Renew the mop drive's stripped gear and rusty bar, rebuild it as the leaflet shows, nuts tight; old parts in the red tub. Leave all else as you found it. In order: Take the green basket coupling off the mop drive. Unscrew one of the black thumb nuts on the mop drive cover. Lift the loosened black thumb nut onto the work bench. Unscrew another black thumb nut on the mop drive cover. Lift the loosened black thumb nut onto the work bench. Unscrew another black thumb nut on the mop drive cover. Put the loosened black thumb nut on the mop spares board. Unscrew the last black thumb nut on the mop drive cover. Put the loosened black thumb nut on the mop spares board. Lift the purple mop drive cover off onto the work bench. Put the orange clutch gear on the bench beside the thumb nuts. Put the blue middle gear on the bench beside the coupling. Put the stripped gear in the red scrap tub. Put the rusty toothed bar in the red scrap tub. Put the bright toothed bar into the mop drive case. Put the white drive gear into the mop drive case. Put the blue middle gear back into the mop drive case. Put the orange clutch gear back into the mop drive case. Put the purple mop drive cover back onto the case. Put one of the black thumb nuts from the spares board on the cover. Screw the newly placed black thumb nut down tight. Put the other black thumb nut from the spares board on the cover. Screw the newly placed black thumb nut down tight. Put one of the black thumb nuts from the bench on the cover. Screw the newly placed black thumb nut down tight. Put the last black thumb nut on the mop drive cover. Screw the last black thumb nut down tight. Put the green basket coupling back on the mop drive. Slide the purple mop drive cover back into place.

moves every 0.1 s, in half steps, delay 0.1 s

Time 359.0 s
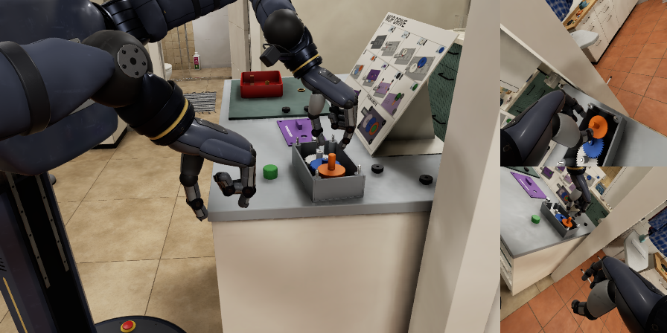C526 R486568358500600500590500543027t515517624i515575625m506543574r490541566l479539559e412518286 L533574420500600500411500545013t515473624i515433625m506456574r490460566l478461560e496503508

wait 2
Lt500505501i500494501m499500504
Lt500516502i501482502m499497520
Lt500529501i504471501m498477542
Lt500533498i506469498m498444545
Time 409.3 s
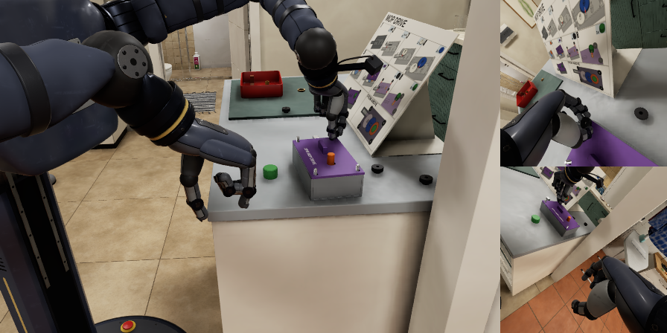C526 R486568358500600500590500543027t515517624i515575625m506543574r490541566l479539559e412518286 L540582451500600500446499416016t516469624i524439625m507437625r490460563l479461557e501506499

L498500500500612500500t500485496i498508498r500500497l500500498
L498498502500614498500t500483495i498508497m499507497r500500497l500500498e439544605
L498498504498610498500t500483494i498509497l500500498
L498500504498600500500r500499497l500499498
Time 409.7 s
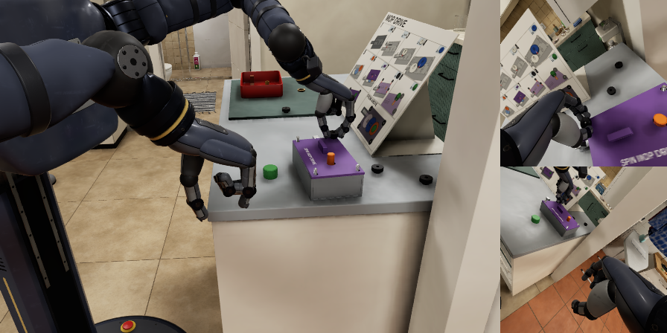C526 R486568358500600500590500543027t515517624i515575625m506543574r490541566l479539559e412518286 L540582451499600500400499496015t516468624i523440625m505438625r490460559l479460554e487513524

L500500502498594500500m500508497l500499498
L502498502498584498500l500499498
L502498502498574498500
L502500502498570500500t499483495r500499499l500499499e487500511
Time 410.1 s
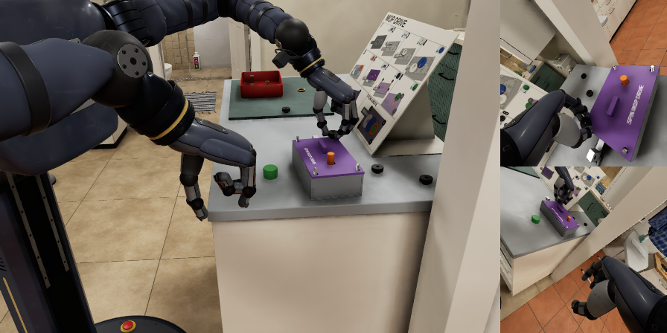C526 R486568358500600500590500543027t515517624i515575625m506543574r490541566l479539559e412518286 L539582452500600501415500552015t516468624i523440625m506438625r490459557l478459552e479517532

L504498502498568500500
L504498502498566500500e506518498
L504498502498564500500t499483494r499498499
L502498502500568500500e523530484
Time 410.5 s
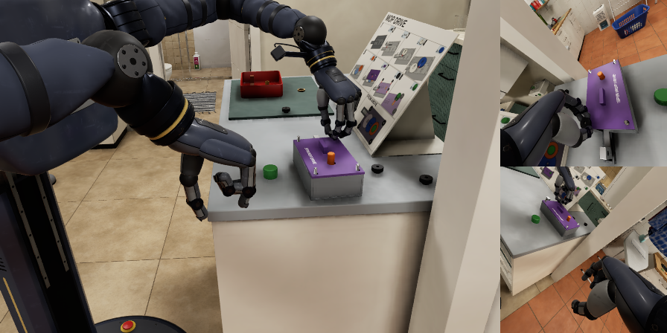C526 R486568358500600500590500543027t515517624i515575625m506543574r490541566l479539559e412518286 L540582452500600500457500590015t516468624i523440625m506438625r490458556l478458551e479520532

L502498500500580500500e534538473
L500500500500592502500
L502500500500602500500
L502498498500608500500
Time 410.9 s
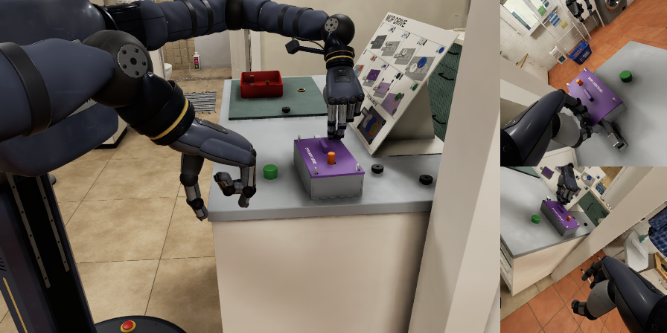C526 R486568358500600500590500543027t515517624i515575625m506543574r490541566l479539559e412519286 L540582452501600500523500597015t515468624i523440625m506438625r490457556l478458551e488526524

L500498498500578502500
L500498496500534502500
hold
hold
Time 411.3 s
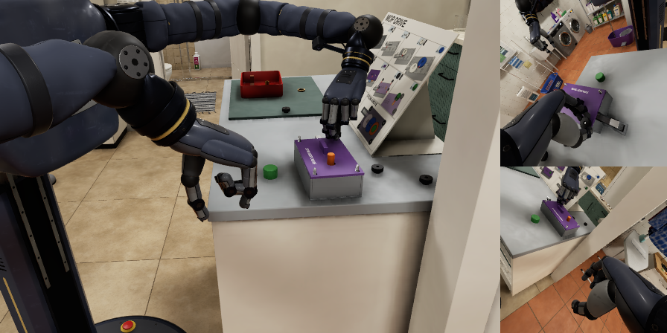C526 R486568358500600500590500543027t515517624i515575625m506543574r490541566l479539559e412519286 L540582452500600499556501583015t515468624i523440625m506438625r490457556l478458551e495527516

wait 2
Lt499490497i499505498m500505498
Lt500498500i500501500m500501500
L500498502500496500500t500501500i500499500m500499500
L500498502500486500500t500502500i500498500m500498500
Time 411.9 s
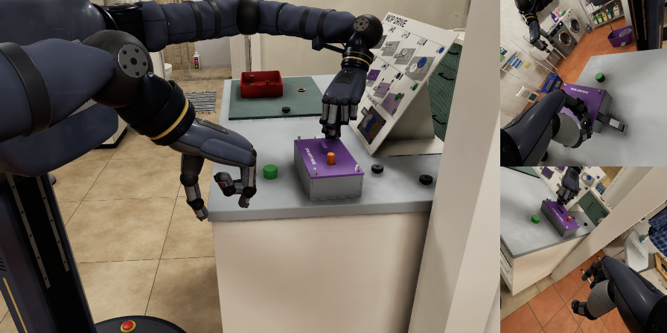C526 R486568358500600500590500543027t515517624i515575625m506543574r490541566l479539559e412519286 L540582452500600500555500584017t515470624i523439626m506436626r490457556l478458551e494527516

L500500502500450500500t500503500i500497500m500497500
L498500500500412500500t500506500i500492500m500494500r500501501l500501501
L498500502500400500500i500491500m500493500r500501502l500500503e441492565
L498498500500404498500t500504500i500492499m501496499r500502506l500501504
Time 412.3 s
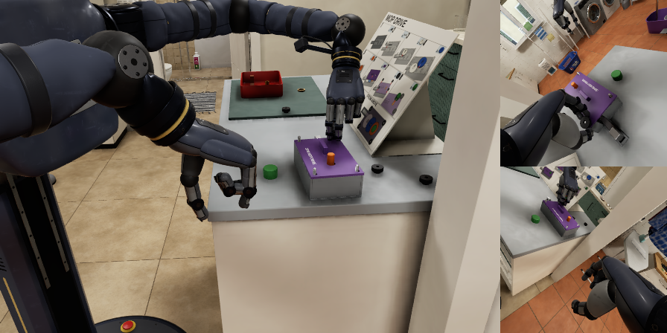C526 R486568358500600500590500543027t515517624i515575625m506543574r490541566l479539559e412518286 L540582452500600501503499600029t515475624i523432626m506430626r490458557l478459552e486526527

L498500498500412498500i500498500m501499500r500501504l501502506
L500500498500422500500r501503504
L500500498498426500500r500501505l501500502
L498500498498426500500l500500502
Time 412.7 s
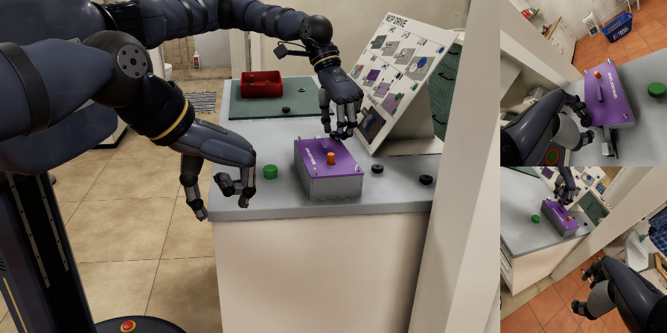C526 R486568358500600500590500543027t515517624i515575625m506543574r490541566l479539559e412518286 L540582452500600500444499583032t515476624i523429626m507429626r490461563l478461558e478525534

L498500498500426500500l500500502
L500498498500426500500
L502498498500422500500r500500501
L502500498500414498500
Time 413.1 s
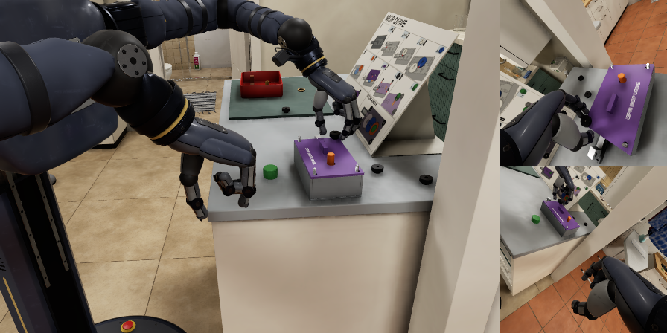C526 R486568358500600500590500543027t515517624i515575625m506543574r490541566l479539559e412518286 L540582452499600500408499540032t515476624i523430626m507429626r490460566l478461559e480525533

L502500498500406498500e548492454
L502500498500398500500
L502500498502392502500
L502502498502390502500e567498412
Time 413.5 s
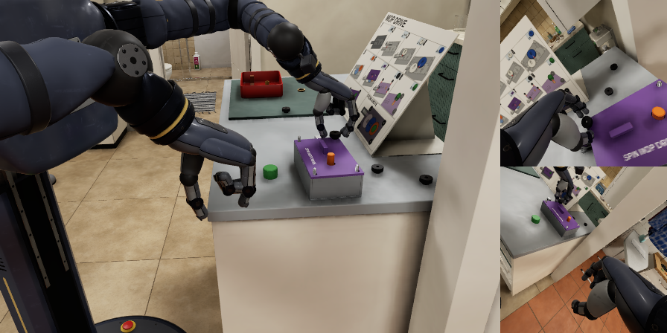C526 R486568358500600500590500543027t515517624i515575625m506543574r490541566l479539559e412518286 L540582451500600499406500465032t515476624i523430626m507429626r490460566l478461559e492524520

L502500500502390502500
Re500502500 L500500500502390502500e551488409
L500502498502390504500e541460410
L500500498502390504500e531444413
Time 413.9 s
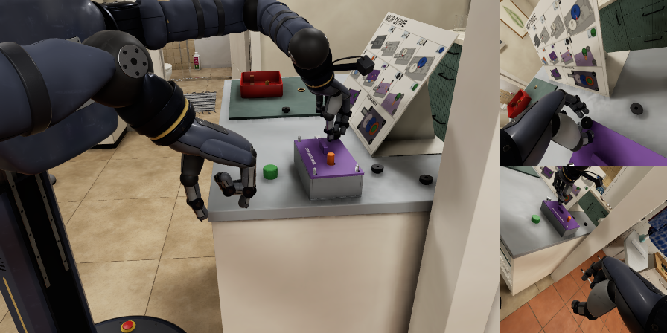C526 R486568358500600500590500543027t515517624i515575625m506543574r490541566l479539559e412518286 L541582451501600499453499412032t515476624i523430626m507429626r490460566l478461560e500523506

L500496500502400502500e520450428
L500496500500430500500e510462453
L500498500500462500500e504476474
hold
